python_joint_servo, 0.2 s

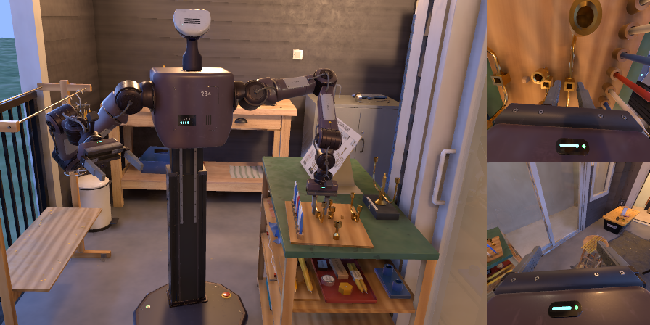R joints -8 44 36 130 -66 -3 -114, 493 -266 324, 77 54 -34, 58 -81 3, 110. L joints 25 102 -60 118 -54 -6 -90, 280 448 36, 0 0 -100, -31 -95 0, 32. Torso joints 763. Base. Camera 1600 -259 725, -90 27 -33, 28 96 4
right.servo_j([-0.144, 0.763, 0.621, 2.267, -1.156, -0.059, -1.981])
right.gripper.move(0.110)
left.servo_j([0.428, 1.779, -1.044, 2.063, -0.947, -0.100, -1.574])
left.gripper.move(0.032)
torso.move(0.763)
base.move(0.000, 0.000, 0.000)

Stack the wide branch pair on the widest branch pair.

right.servo_j([-0.145, 0.762, 0.622, 2.267, -1.156, -0.059, -1.982])
left.servo_j([0.418, 1.761, -1.053, 2.049, -0.932, -0.115, -1.581])
